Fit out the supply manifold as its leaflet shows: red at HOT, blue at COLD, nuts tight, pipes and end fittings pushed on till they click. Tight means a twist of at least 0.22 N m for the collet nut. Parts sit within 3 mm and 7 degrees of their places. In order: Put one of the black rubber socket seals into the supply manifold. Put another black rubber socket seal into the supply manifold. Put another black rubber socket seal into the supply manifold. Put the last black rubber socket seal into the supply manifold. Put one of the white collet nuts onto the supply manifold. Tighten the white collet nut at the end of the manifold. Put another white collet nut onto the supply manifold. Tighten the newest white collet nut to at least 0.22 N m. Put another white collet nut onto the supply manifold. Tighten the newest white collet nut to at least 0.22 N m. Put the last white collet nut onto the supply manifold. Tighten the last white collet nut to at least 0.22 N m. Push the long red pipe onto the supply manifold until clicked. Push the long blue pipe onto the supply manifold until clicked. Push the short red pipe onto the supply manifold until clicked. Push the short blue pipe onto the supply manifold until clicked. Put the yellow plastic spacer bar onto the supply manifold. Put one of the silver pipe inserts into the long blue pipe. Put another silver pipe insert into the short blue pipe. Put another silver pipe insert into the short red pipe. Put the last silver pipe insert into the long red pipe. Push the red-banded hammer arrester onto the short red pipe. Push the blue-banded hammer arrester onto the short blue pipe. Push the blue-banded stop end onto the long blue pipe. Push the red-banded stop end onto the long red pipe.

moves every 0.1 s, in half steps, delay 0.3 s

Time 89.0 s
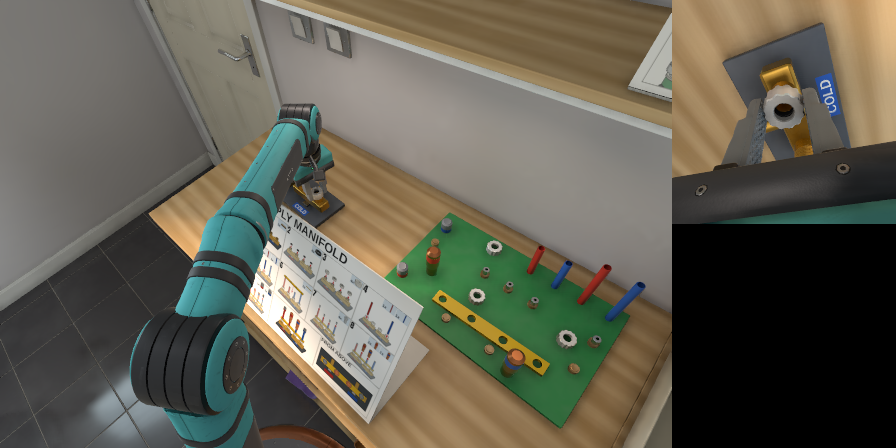C551 R464696426500600500413500451033

R500498498502632500500
R499498496500632500500
R501498497500632500500
R500498497500632500500
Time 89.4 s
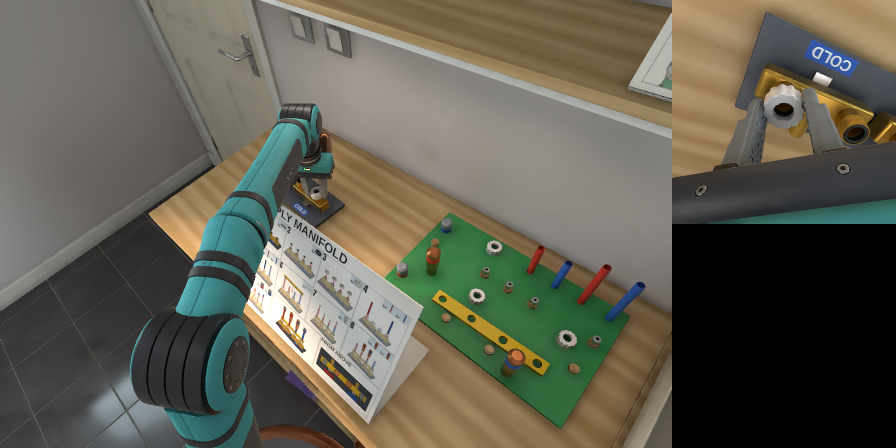C551 R464696426500600500404500529033

R500498497500634500500
R499498497500620500500
R499496498500580500500
hold
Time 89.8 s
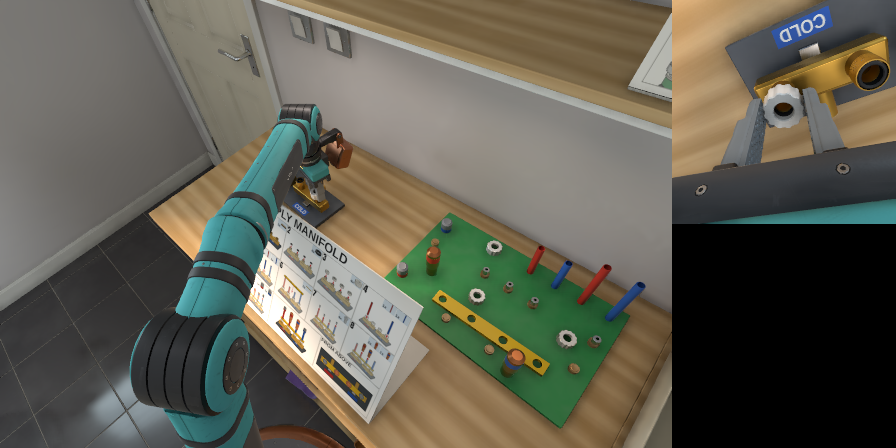C551 R464696426500600500463500593034

hold
hold
R500496498500502500511
hold
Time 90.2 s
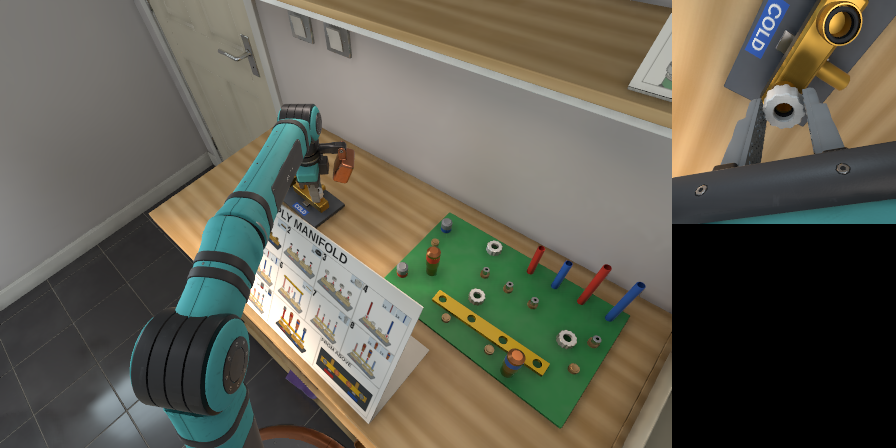C551 R464696426500600500507500600033

hold
hold
R500474498
R502454496
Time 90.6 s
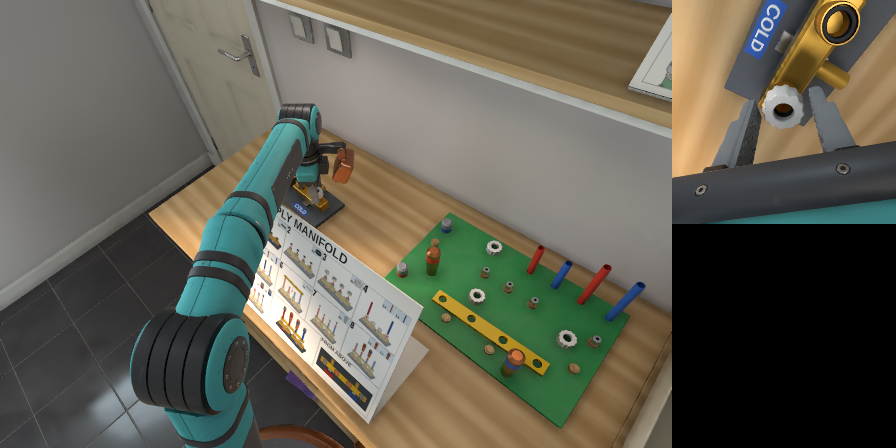C551 R464696426500600500508500600044

R507444493502498500500
R519454488500494500500
R548472478500484500500
R578488467500470500500
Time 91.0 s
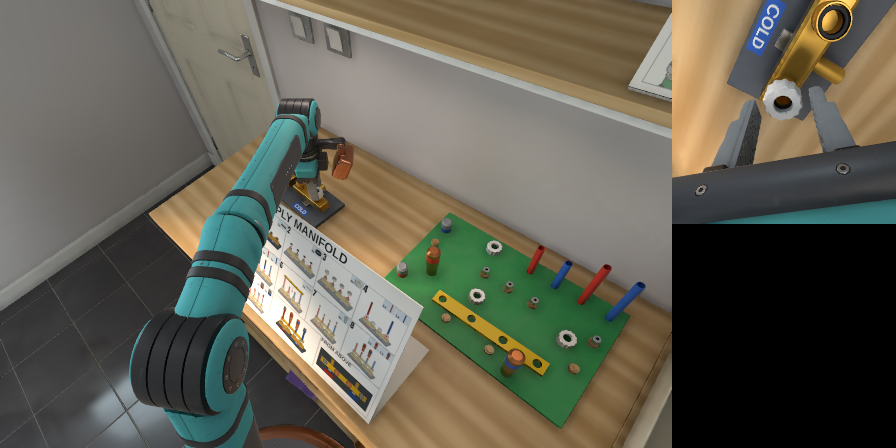C551 R464691426500600500508500600044

R600500455500450500500
R606504453500434500500
R604506455500424500500
R601506455500422500500
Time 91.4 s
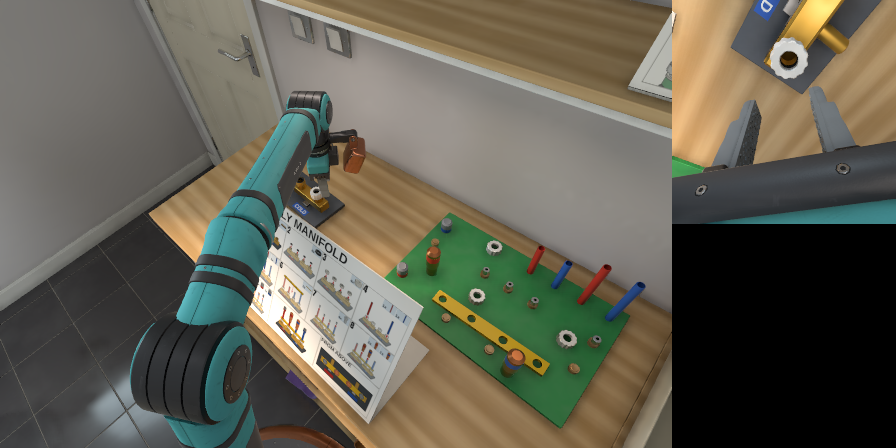C551 R473687422500600500496500600044

R600508457501422498500
R600508456501420498500
R600508457501420498500
R598508456500420500500
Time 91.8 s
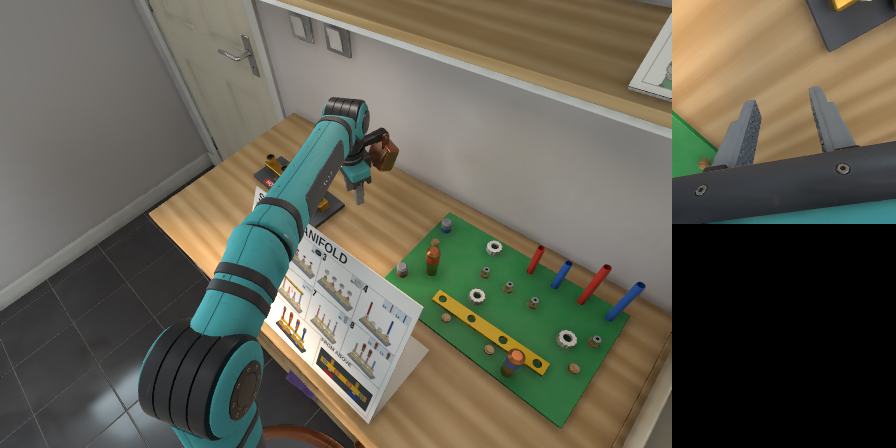C551 R492689415499600500452500588044

R599508456500420500500
R598508457499420498500
R599508455501420497500
R599508457499420498500
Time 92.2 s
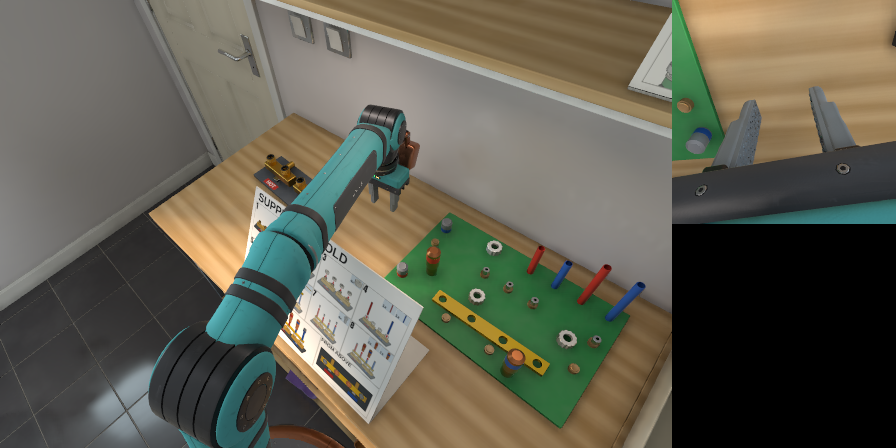C551 R509691408499600500416499555044

R600508456500420500500
R601508457500420500500
R601510456500422500500
R605508455500424498500
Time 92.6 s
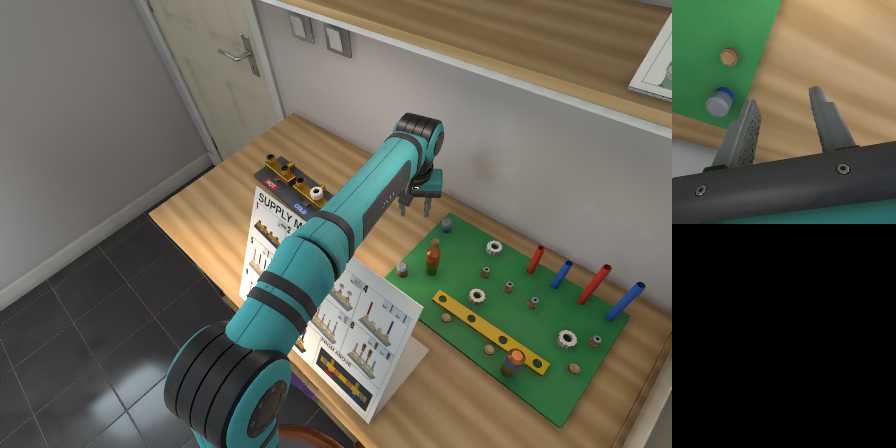C551 R527692400500600500400500508044

R612510452500432498500
R616514448501446498500
R616518449500466500500
R606518453
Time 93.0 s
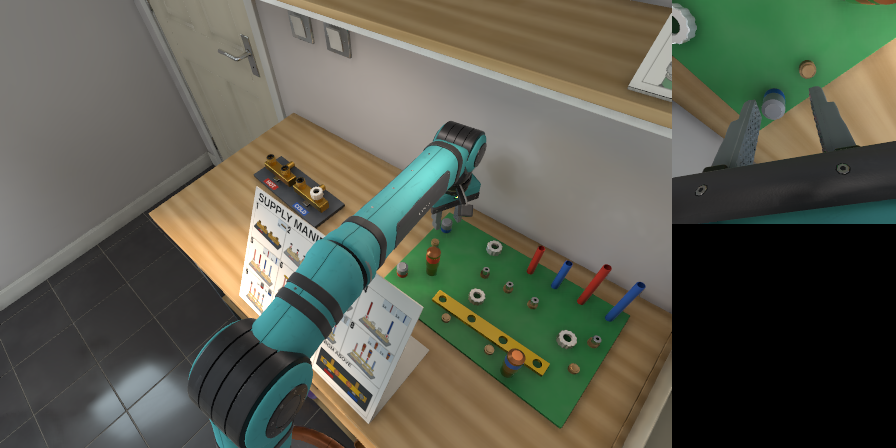C551 R545694393500600500408500461044

R581516465
R550516476
R522508489
hold
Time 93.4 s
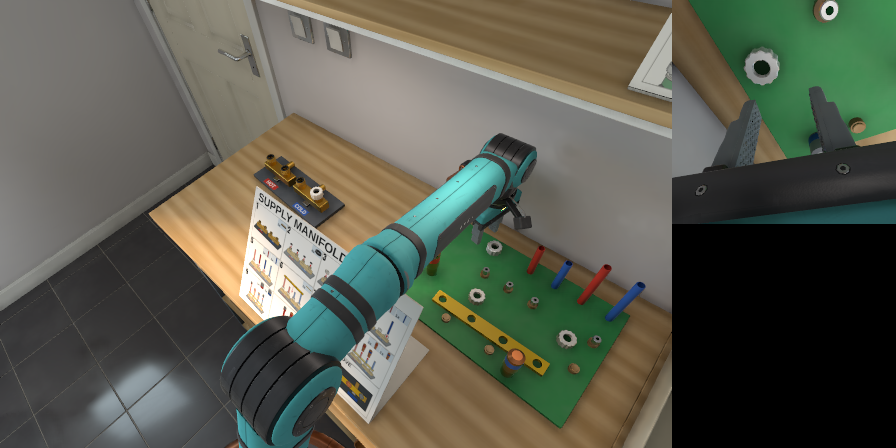C551 R567698384499600500418500443044

hold
hold
hold
hold
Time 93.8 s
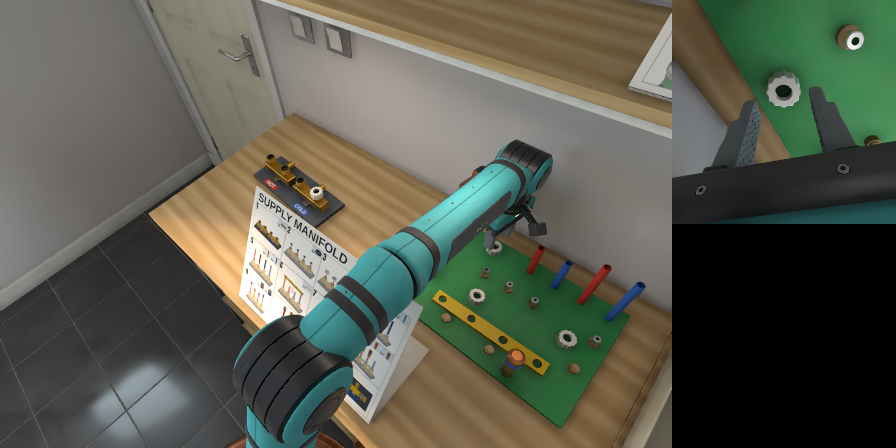C551 R570700382500600500417500444044

hold
R498498499
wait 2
R498514499
R500530500
R500542500
R500540500
R498530499
R498516499
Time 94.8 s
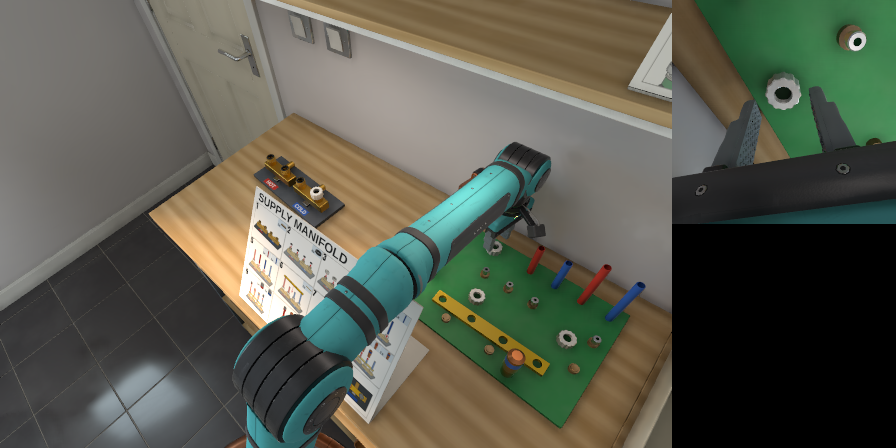C551 R570703383500600500417500444044

hold
hold
hold
R499498497500498500495
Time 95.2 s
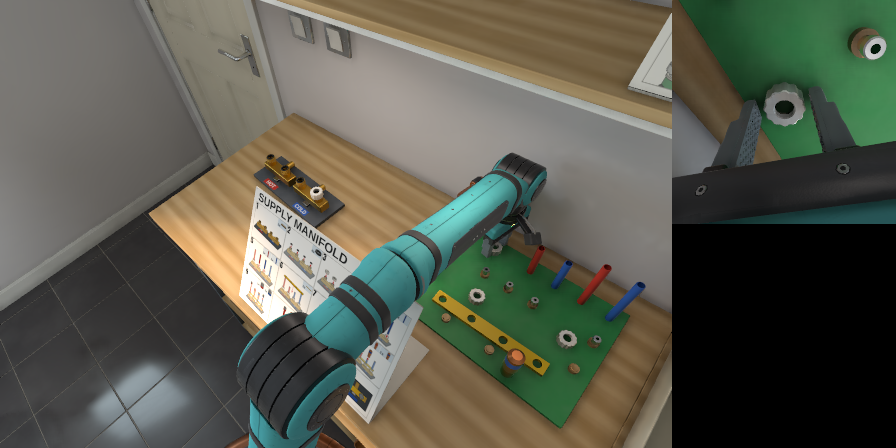C551 R570709383500600500417500444044

hold
hold
hold
R498498499500500500486
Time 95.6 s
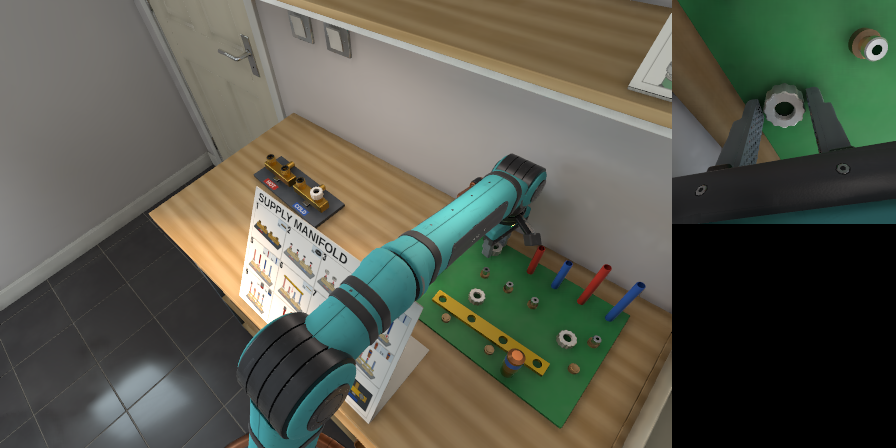C551 R570709383500600500418500443039

hold
hold
hold
hold
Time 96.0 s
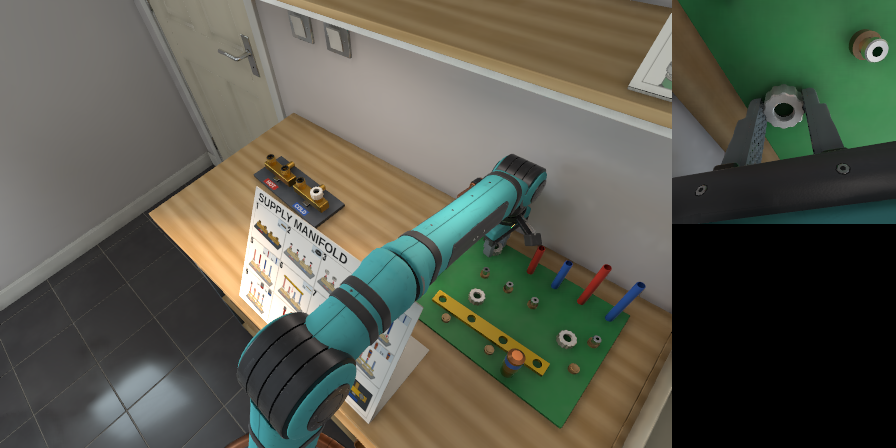C551 R570709383500600500418500443033

R498496499500500500490
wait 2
R496480499
R488462504501498498500
R463448515501492498500
R436448529500482500500
R408458542500466500500
R394466550500452500500
